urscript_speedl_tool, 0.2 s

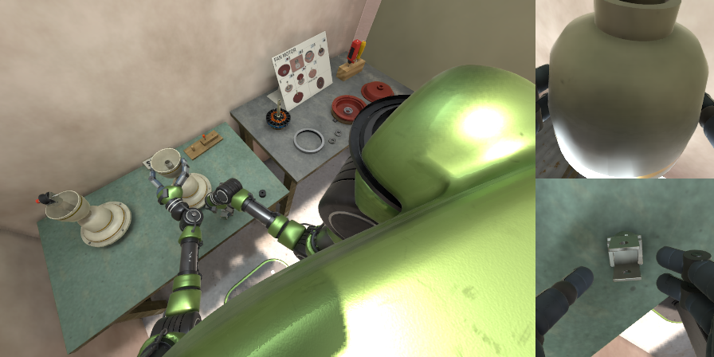R -206 880 318, 0 100 0, 100 0 -8, 48, tips 0 -33 146, 12 32 147, -12 32 147. L -379 658 425, -15 -27 95, -99 0 -16, 99, tips 0 58 146, 12 -58 147, -12 -58 147. Base. Camera 951, 0 87 49, 100 0 0

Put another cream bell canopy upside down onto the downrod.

speedl(in_tool([0.000, 0.000, 0.000, 0.00, 0.00, 0.00]), a=5) # right
rq_move(157) # right
set_thumb([0.000, 0.000, 0.000]) # right
set_index([0.000, 0.000, 0.000]) # right
set_middle([0.000, 0.000, 0.000]) # right
speedl(in_tool([0.086, -0.001, -0.023, 0.00, 0.00, 0.00]), a=5) # left
rq_move(85) # left
set_thumb([0.000, 0.000, 0.000]) # left
set_index([0.000, 0.000, 0.000]) # left
set_middle([0.000, 0.000, 0.000]) # left
set_base([0.000, 0.000, 0.00])
